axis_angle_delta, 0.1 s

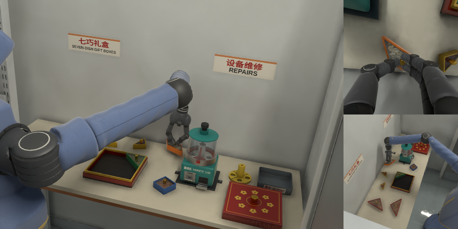R 1006 -284 76, -2 10 -99, -26 96 10, 2, tips 0 -13 177, 15 9 178, -15 14 178. Base. Camera -620 -935 1012, 84 36 -41, 42 -90 8

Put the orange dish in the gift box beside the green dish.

position: -1.2 1.2 3.8; rotation: 0.03 0.03 1.00 2.0; gripper: 0.0; thumb: 0.0 0.3 -0.1; index: 0.0 -0.2 -0.1; middle: 0.0 -0.4 -0.1
base: 0.0 0.0 0.0
